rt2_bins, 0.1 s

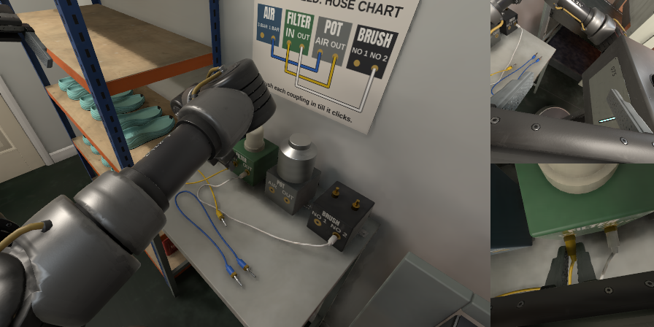R 649 -173 58, 40 -15 -90, -35 -94 0, 14. L 320 75 462, -24 -83 -50, -96 13 24, 110. Camera 81 -489 631, 69 31 -66, 43 -90 2

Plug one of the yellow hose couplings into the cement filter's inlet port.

0 128 128 128 128 128 128 255 128 128 128 128 128 128 0
